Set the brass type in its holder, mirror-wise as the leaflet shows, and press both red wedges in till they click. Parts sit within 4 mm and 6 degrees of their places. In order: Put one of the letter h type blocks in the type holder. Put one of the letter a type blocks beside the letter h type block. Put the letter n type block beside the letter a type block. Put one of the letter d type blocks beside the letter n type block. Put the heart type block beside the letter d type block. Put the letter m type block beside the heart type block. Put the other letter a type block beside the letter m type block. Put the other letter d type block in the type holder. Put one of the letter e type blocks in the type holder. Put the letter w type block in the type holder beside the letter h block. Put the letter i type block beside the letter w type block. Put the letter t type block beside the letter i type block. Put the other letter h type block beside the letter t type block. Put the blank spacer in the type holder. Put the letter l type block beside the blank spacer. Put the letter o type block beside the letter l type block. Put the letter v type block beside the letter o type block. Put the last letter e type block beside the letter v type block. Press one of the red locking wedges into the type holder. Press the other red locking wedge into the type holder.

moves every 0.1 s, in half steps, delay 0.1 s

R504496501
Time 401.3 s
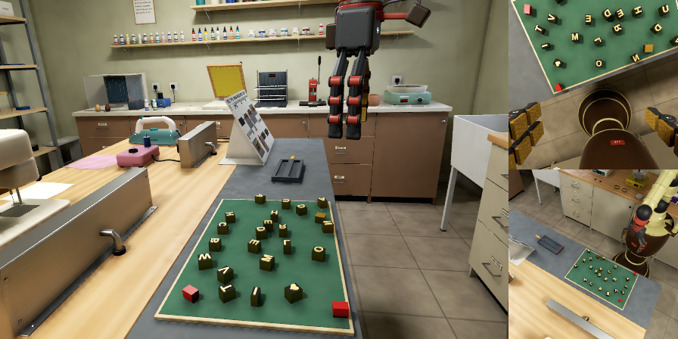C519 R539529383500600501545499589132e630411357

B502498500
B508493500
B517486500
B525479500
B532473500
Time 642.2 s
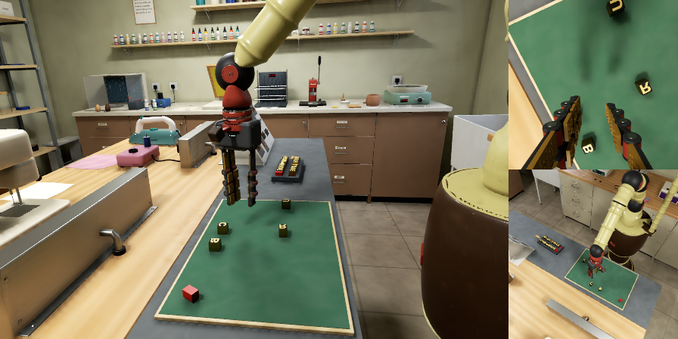C519 R489576423501600501587500451036e569437410

R462498375497510501500
R462504375497512501500
R460508374497512501500
R463512377497512501500
R465514389499512502500
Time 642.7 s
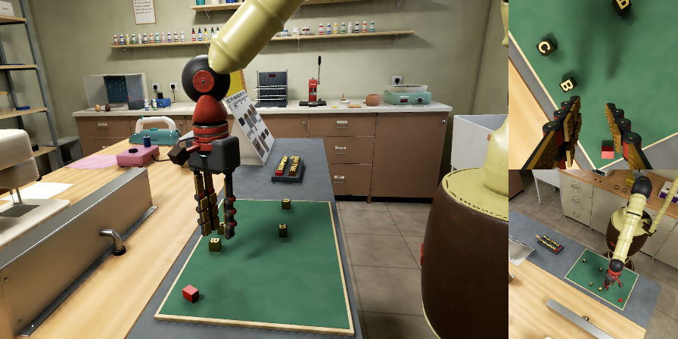C519 R478578391501600501582500443036e562441395

R469514404499510502500
R480512432497508501500
R488510459
R496504483497502501500
hold
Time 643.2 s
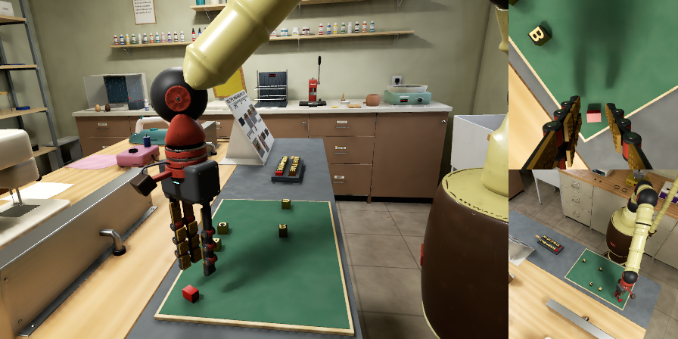C519 R472582372501600501578500437036e556448385

hold
hold
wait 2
R503496503
hold
R503496503
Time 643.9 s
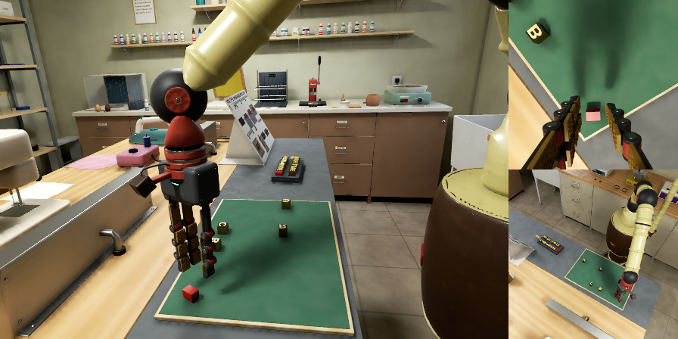C519 R472582372500600500578500437036e556448385

hold
hold
hold
R493500491
R487506480
R482514476
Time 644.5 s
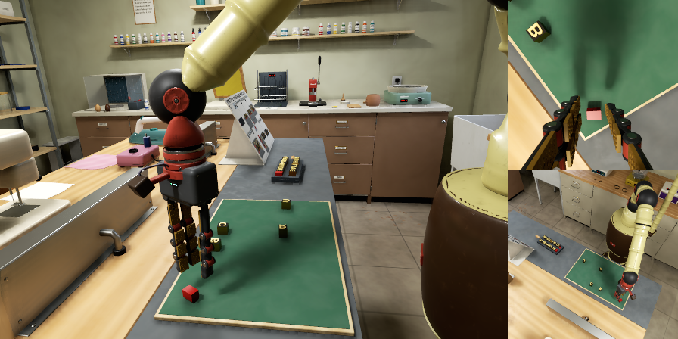C519 R470582370500600500578500437036e554450384

R487520480
R492522488499498502500
R500526496499498502482
R503518499
R502510501
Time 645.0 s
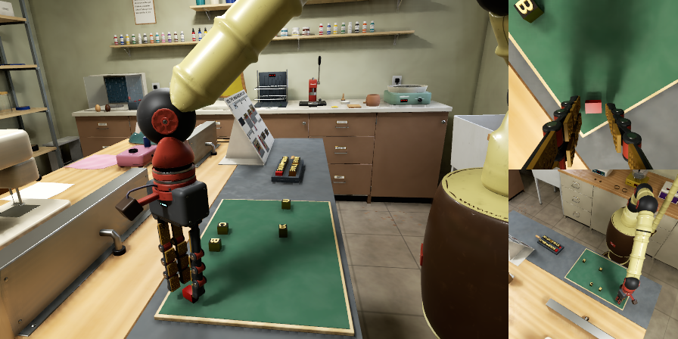C519 R468589367500600500578500438036e551454382

R502502501
hold
hold
hold
hold
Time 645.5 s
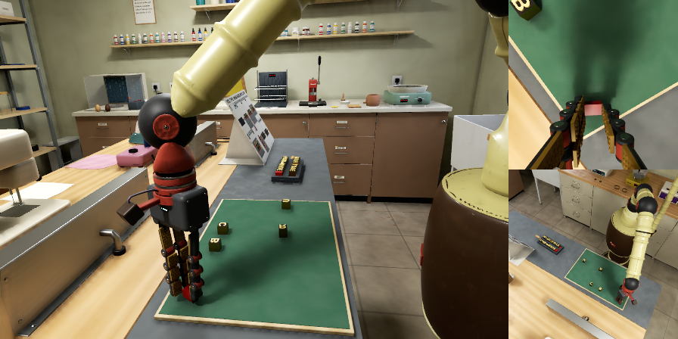C519 R468590367500600500578500438024e550455382

hold
R504486501
R504474501
R502458501
R506450502
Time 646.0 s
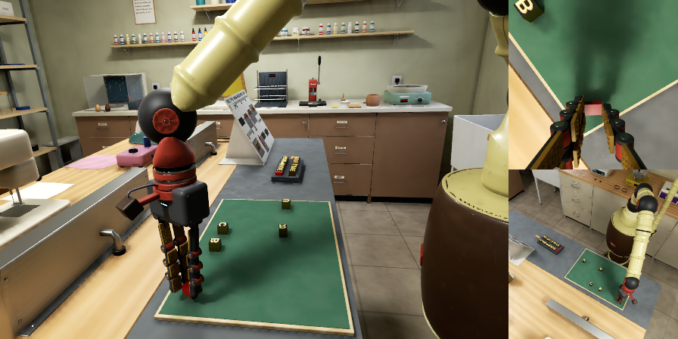C519 R468587367500600500578500438023e551454382

R507450514
R516458530500496500500
R526468560501492498500
R537474586501490498500
R547482609498488499500
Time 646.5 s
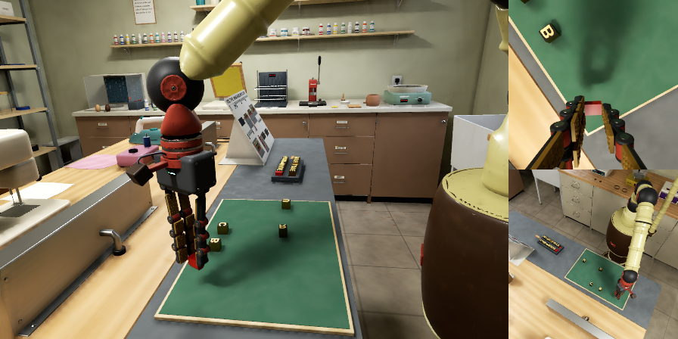C519 R471577375500600500580500441023e556447385

R552488622498486499500
R556494630501486498500
R556496630501488496500
R555496627501488496500
R555496627500490496500
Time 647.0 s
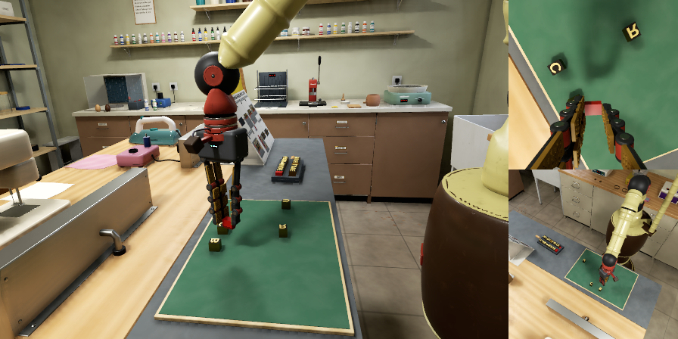C519 R485576407501600499587498450023e565439400

R554496629500490496500
R556498630500490496500
R554496629500490496500
R554496629500490496500
R554496629500492496500
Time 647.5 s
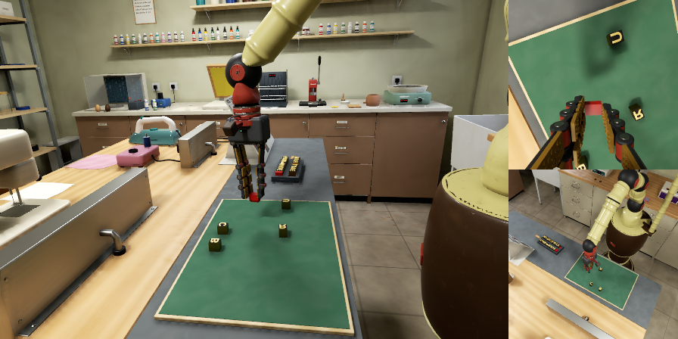C519 R498576440504600497591495458023e571437416

R556498630500492494500
R554496629500490494500
R554496629499490493500
R554498629499490491500
R556504630499490491500
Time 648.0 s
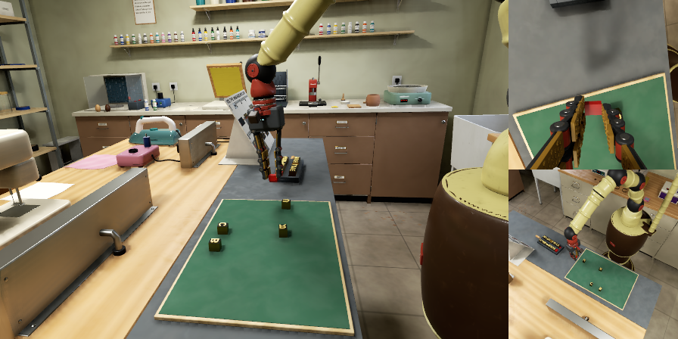C519 R512576473510599495593489466023e575439432

R553508631501490492500
R552512628501490492500
R550514617499488491500
R542516599499490491500
R529514572502492494500
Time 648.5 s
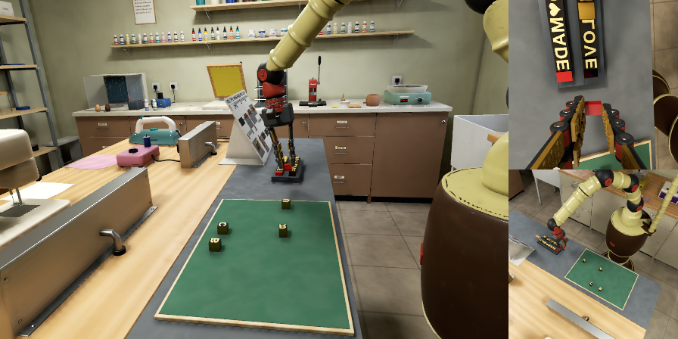C519 R527579508518598494595481476023e576449453

R517512543503494497500
R508502518
hold
R501496498501500498500
hold
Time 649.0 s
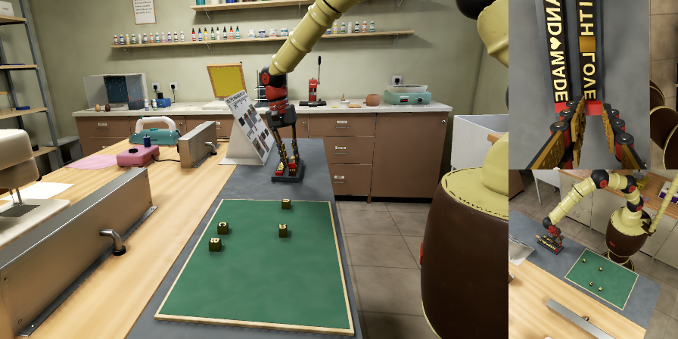C519 R529581514520598496595480478023e576451456

hold
hold
hold
R500494494
hold
R500496494
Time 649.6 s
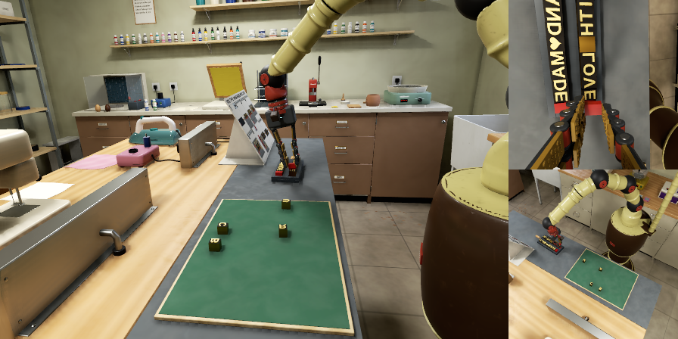C519 R529581514521598495595479478023e575451456

hold
hold
hold
R501508498
R499518497
R500522496
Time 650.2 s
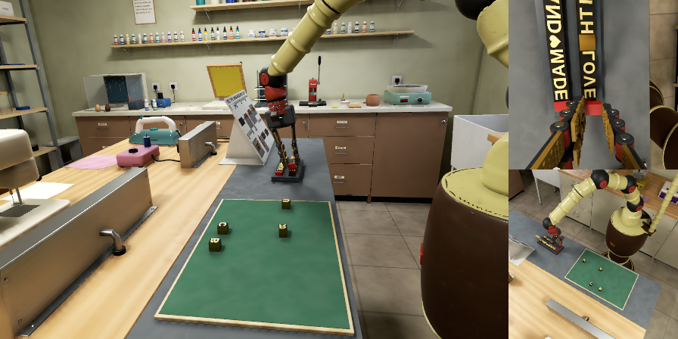C519 R529583513521598495595479478023e575453456

R499518497
R501512498
R501506498501500503500
R501502498
R499502497502500505500
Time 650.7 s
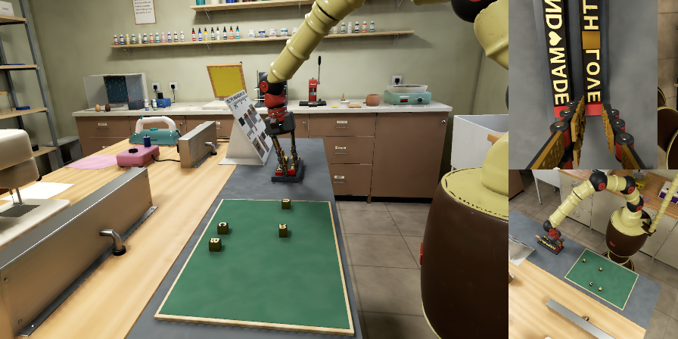C519 R528587513520598495595479478023e574454457

R501502498504500512500
R505502498504500521500
R508506497507500526500
R508506497507500526500
R505504498504500517500
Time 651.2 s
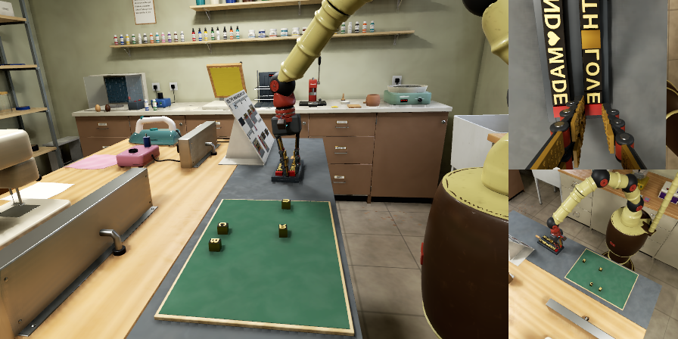C519 R530589513505600499597495478023e581449455

R503506499
R501508498
R501510498
hold
hold
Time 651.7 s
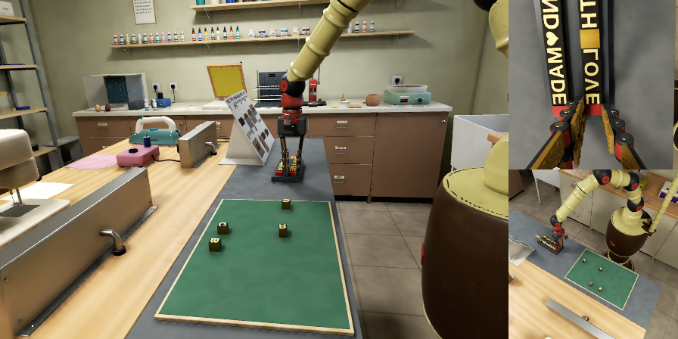C519 R530589513500600500597500478023e582448455

R503502499
R503494499
R503492499
hold
hold
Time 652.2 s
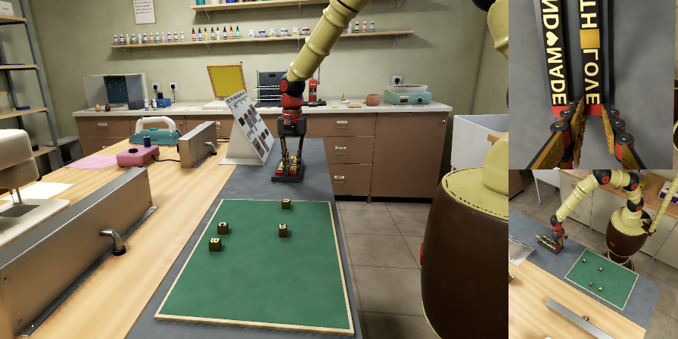C519 R530589513500600500597500478023e582448455

R501496498
R501498498500500500514
R501500498500500500508
hold
hold
hold
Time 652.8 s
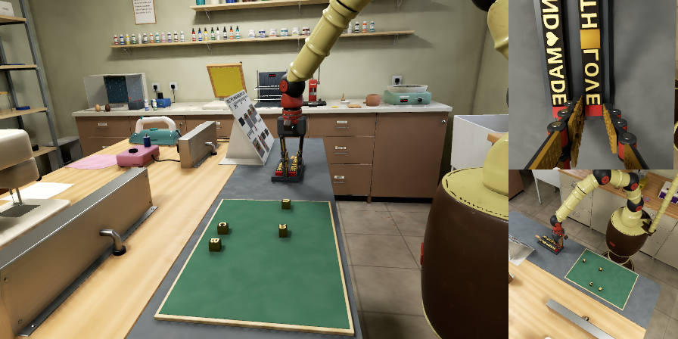C519 R530590513500600500597500478032e582448455

hold
hold
hold
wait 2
R501488496
R501476496
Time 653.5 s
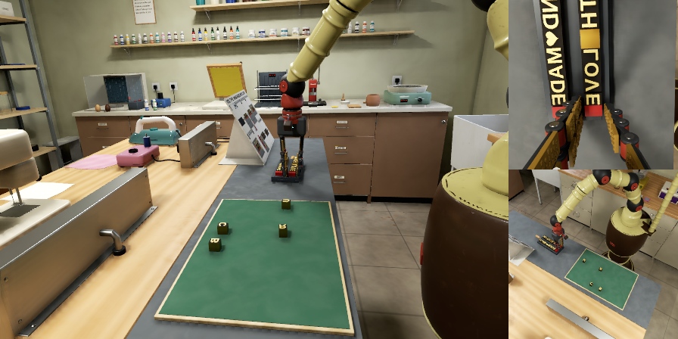C519 R530590513500600500597500478032e582448455

R501462498
R501458498500500500540
R501464498500500500540
R501476498500500500540
R502478501500500500540
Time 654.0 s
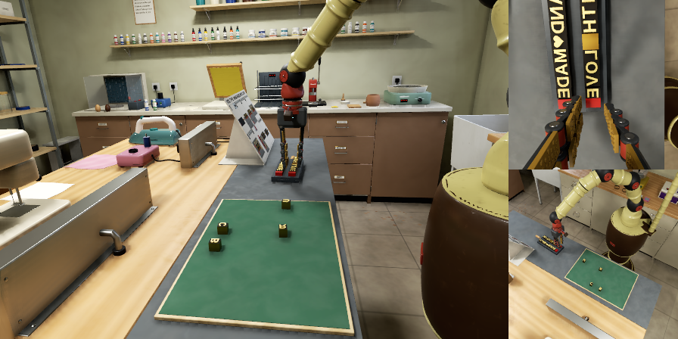C519 R530582513500600500597500478032e584444453

R502470501500500500540
R502460501500500500540
R502454501500500500540
R500452500500500500540
R500454500500500500540
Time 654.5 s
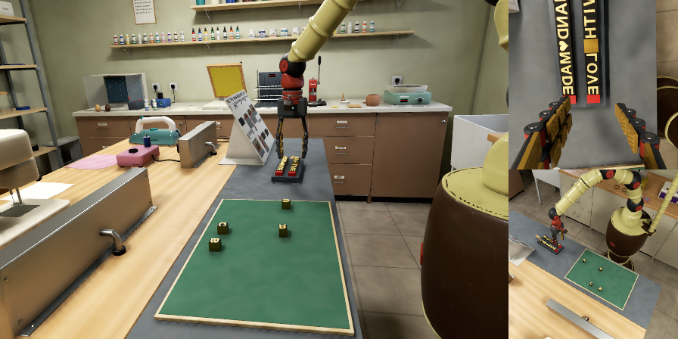C519 R530572514500600500597500478072e587440450

R500454500500500500540
R502454501500500500540
R501452503500500500540
R501454503500500500533
R501458503
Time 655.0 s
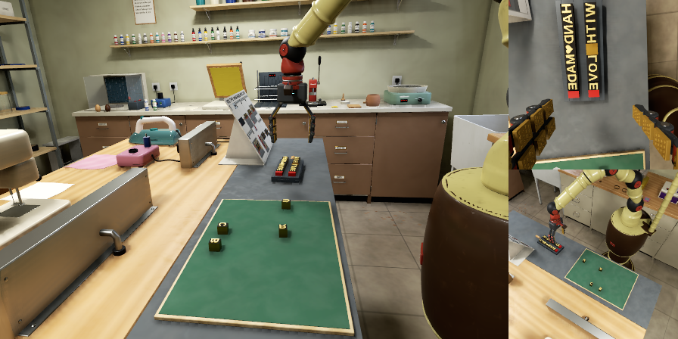C519 R530561515499600500597501478116e590435447

R503464499
R501472498
R501482498
R501490498
hold
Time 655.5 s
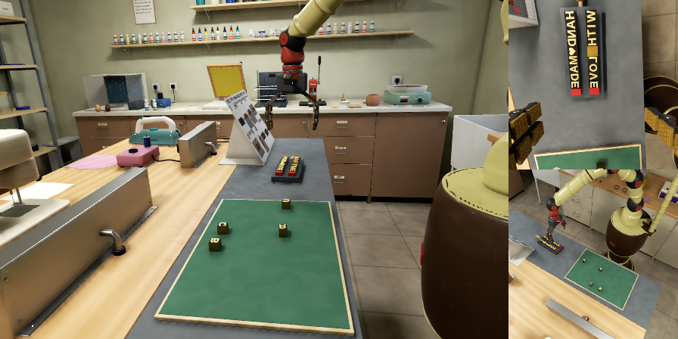C519 R530556515499600500597501478132e591433446

hold
hold
hold
hold
hold
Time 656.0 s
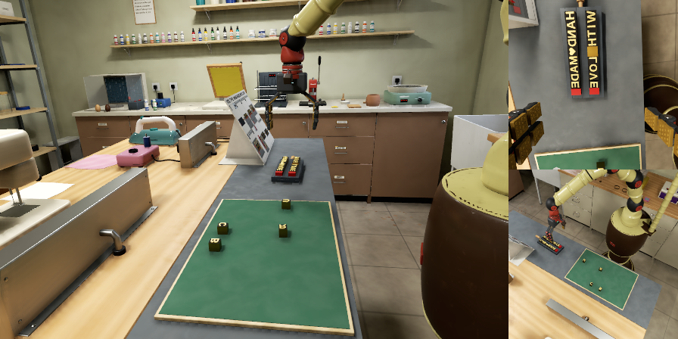C519 R530555515500600500597501478132e591433446

hold
hold
hold
hold
hold
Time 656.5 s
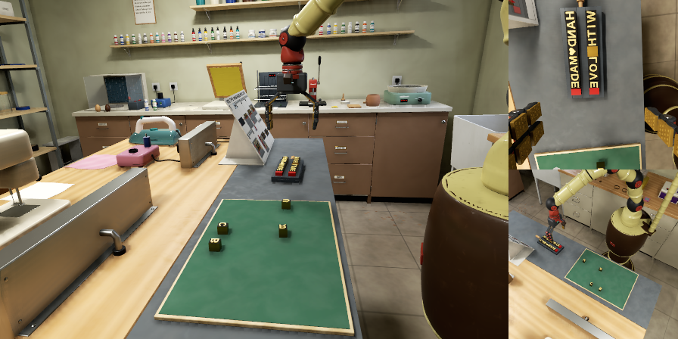C519 R530555515500600500597500478132e591433446

done
